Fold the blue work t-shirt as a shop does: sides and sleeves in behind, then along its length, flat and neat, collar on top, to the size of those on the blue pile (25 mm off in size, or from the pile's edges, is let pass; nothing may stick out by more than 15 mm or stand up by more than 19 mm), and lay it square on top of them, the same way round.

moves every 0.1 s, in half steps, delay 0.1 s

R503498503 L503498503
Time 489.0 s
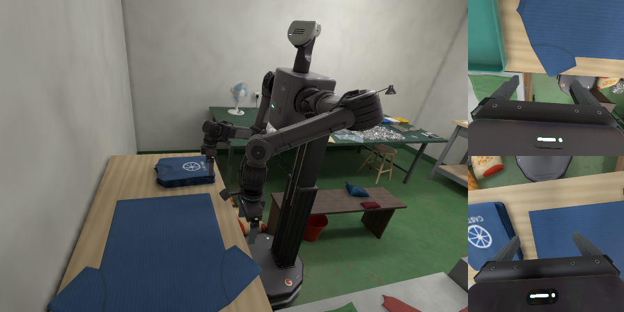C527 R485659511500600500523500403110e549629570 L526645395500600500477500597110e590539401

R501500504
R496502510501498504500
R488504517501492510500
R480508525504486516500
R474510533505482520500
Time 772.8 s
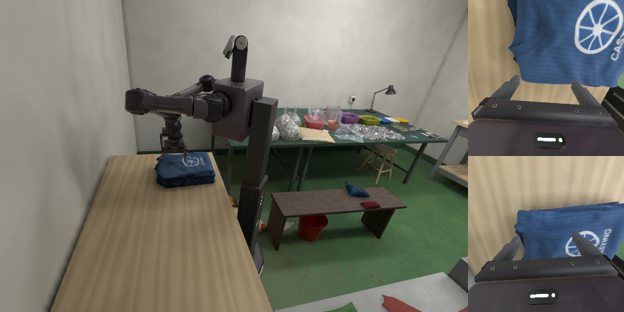C527 R418675596500600498595501531110e468577644 L433675552500600502595500531110e412573489

R513492499 L510494507
R504496499
hold
hold
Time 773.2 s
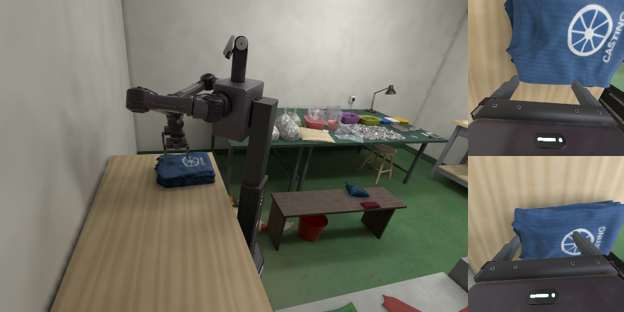C527 R420674596500600498595500531110e469577645 L434674554500600502595500531110e412572490

R511498500 L510498504
R521498502 L520496509
R531498506 L528496515
R541496508 L535498519
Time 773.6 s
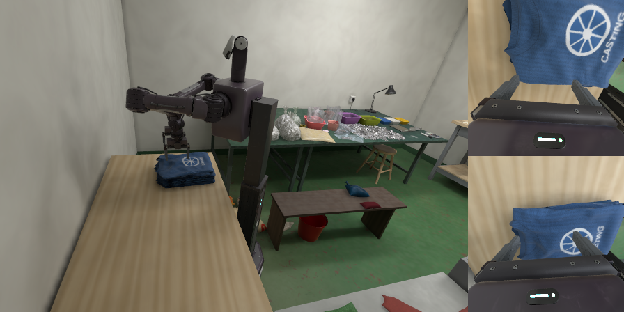C527 R423674596500600498595500532110e471577648 L437674555500600502595500531110e411573493

R547496508 L541498522e498500541
R549496508 L543496525
R552498508 L546496525
R551498507 L546496525
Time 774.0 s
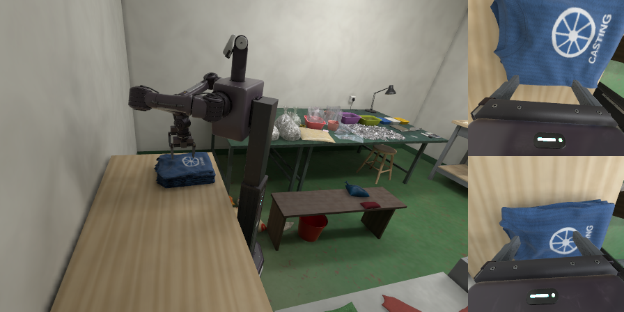C527 R433673598500600498595500531110e476576654 L445673560500600502595500531110e411574503

R545496506 L542496523
R541496505 L535498519
R534498503 L528498515
R523498503 L521498510
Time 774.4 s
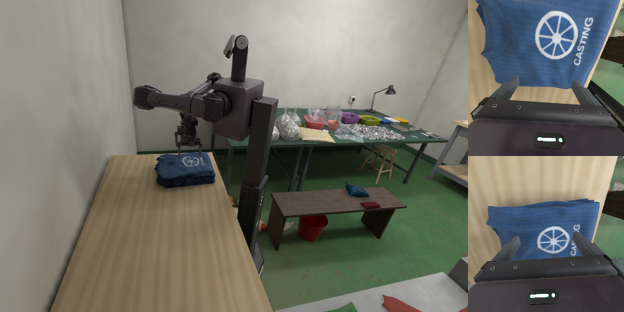C527 R442673600500600498595500531110e480576658 L454673565500600502595500531110e412575512

R511498500 L513498504
R504498499
hold
hold
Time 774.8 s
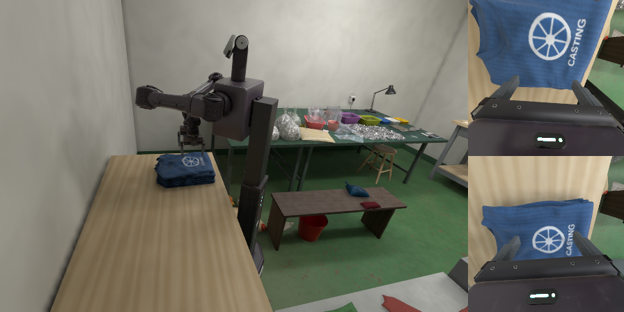C527 R444673600500600498595500531110e481576659 L456672566500600502595500531110e412575513

hold
R494502503500500500492 L499502490500500500492
R487508507500500500474 L496508479500500500474
R479514510 L491514467
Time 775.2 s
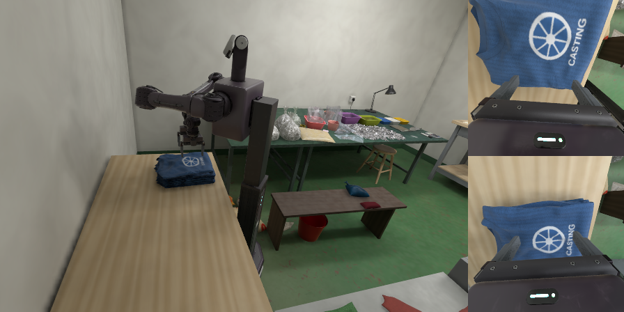C527 R443673601500600498595500531110e480577658 L455673565500600502595500531110e412576511

R470520512503500500460 L488518462499502501460e494502467
R469524514503500500469 L487522460499502501469e495504466
R470528515501500501462 L487526460500502500462e495504460
R474530514 L489530463499502499500e499510465
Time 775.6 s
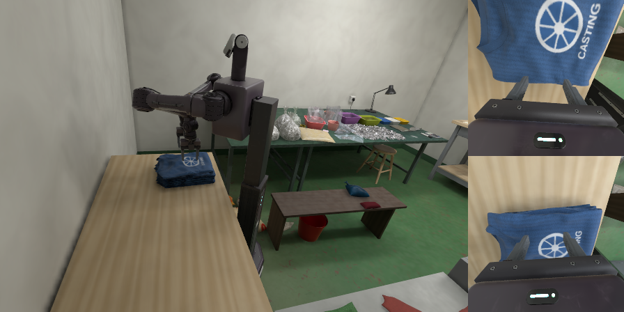C527 R436678604501600499595499531056e478579656 L452678557499600501595500530057e411577503

R477530511501500501468 L492530469497502500469
R487534507 L496532479
R494534506 L497534486500502500489
R497536503 L499538493
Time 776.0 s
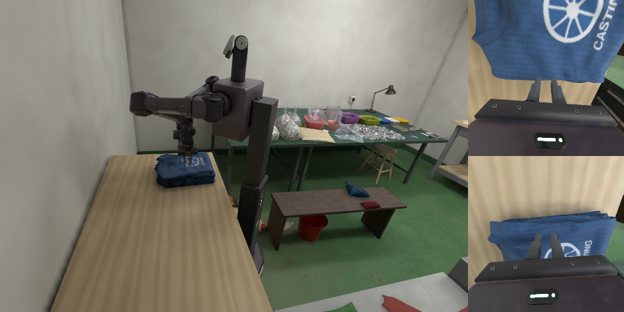C527 R432686606500600500595500532016e476583654 L450685551500600500596500529016e411581499

R500538500 L500538497
R501536499e492516489 L503538500
R503534500 L503536500
R501526499 L503528500
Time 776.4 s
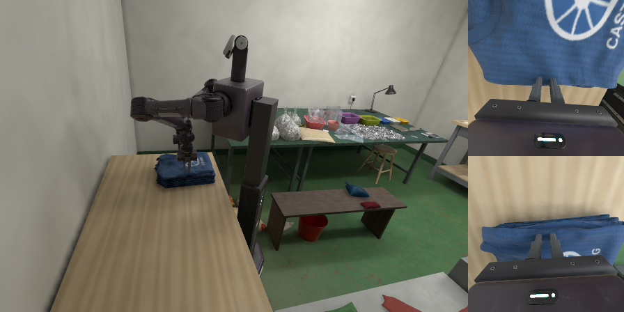C527 R431694606500600500595500532016e475587652 L450694550500600500596500528016e412586500

R503518500500500500523 L501520499500502500524
R503510500 L501510499
L503504500500500500500
hold
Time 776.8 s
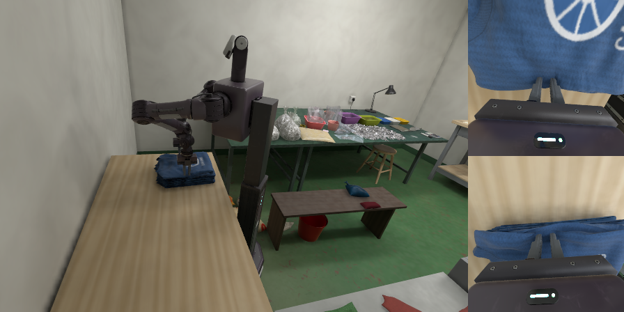C527 R431697606500600500595500532018e475588651 L450697550500600500596500528020e412588500

hold
hold
R501502499500500500524 L501502499500500500524
hold
